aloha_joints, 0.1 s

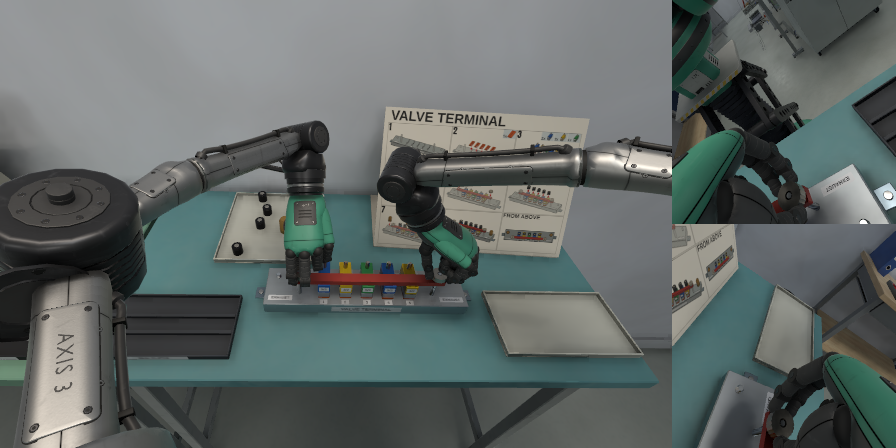R joints 116 3 -118 77 108 -105 167, 479 -46 92, -1 1 -100, -21 -98 -1, 17, tips 6 31 123, 25 60 125, 6 66 125, -10 40 61, -21 40 55. L joints 105 34 -107 72 125 -109 -138, 476 201 91, -1 -1 -100, 100 7 -1, 19, tips 19 -30 124, 25 -65 125, 5 -62 124, -9 -40 61, -21 -40 55. Torso joints 243. Base. Camera 121 160 535, 73 -3 -68, -1 -100 4
[1.831, 0.600, -1.863, 1.255, 2.181, -1.898, -2.410, 0.19, 0.019, -0.030, 0.124, 0.025, -0.065, 0.125, 0.005, -0.062, 0.124, -0.009, -0.040, 0.061, -0.021, -0.040, 0.055, 2.026, 0.056, -2.066, 1.347, 1.891, -1.837, 2.913, 0.18, 0.006, 0.031, 0.123, 0.025, 0.060, 0.125, 0.006, 0.066, 0.125, -0.010, 0.040, 0.061, -0.021, 0.040, 0.055, 0.243, 0.000, 0.000, 0.000]

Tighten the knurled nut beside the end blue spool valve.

[1.825, 0.573, -1.873, 1.253, 2.132, -1.930, -2.502, 0.04, 0.015, -0.054, 0.115, 0.022, -0.050, 0.120, 0.006, -0.054, 0.121, -0.010, -0.040, 0.059, -0.021, -0.040, 0.054, 1.999, 0.038, -2.072, 1.278, 1.953, -1.860, 2.997, 0.03, 0.022, 0.052, 0.116, 0.022, 0.052, 0.122, 0.006, 0.054, 0.120, -0.010, 0.040, 0.059, -0.021, 0.040, 0.054, 0.246, 0.000, 0.000, 0.000]
